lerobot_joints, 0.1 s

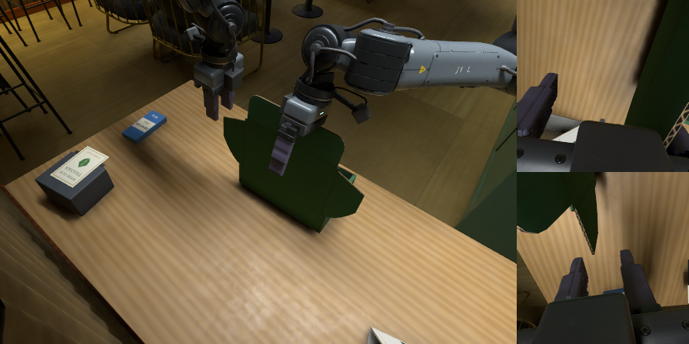R joints 56 35 -88 104 -84 -31 70, 357 -167 233, -3 -8 -100, 100 -4 -3, 38. L joints 10 14 -41 104 -56 -85 7, 391 38 233, 33 -1 -94, -94 3 -33, 94. Torso joints 673. Base. Camera 775 205 678, -55 -34 -77, -57 82 5
{"right_j1.pos": 56.4, "right_j2.pos": 34.8, "right_j3.pos": -88.1, "right_j4.pos": 103.6, "right_j5.pos": -83.9, "right_j6.pos": -30.8, "right_j7.pos": 69.9, "right_grip.pos": 40, "left_j1.pos": 9.8, "left_j2.pos": 13.6, "left_j3.pos": -41.3, "left_j4.pos": 103.9, "left_j5.pos": -56.0, "left_j6.pos": -85.3, "left_j7.pos": 7.4, "left_grip.pos": 100, "t1.pos": 673.2, "forward.pos": 0.0, "left.pos": 0.0, "turn_left.pos": 0.0}

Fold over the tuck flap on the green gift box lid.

{"right_j1.pos": 56.4, "right_j2.pos": 34.8, "right_j3.pos": -88.0, "right_j4.pos": 103.9, "right_j5.pos": -84.1, "right_j6.pos": -30.9, "right_j7.pos": 70.3, "right_grip.pos": 40, "left_j1.pos": 12.2, "left_j2.pos": 20.8, "left_j3.pos": -52.3, "left_j4.pos": 106.6, "left_j5.pos": -50.3, "left_j6.pos": -81.8, "left_j7.pos": 13.3, "left_grip.pos": 100, "t1.pos": 672.4, "forward.pos": 0.0, "left.pos": 0.0, "turn_left.pos": 0.0}
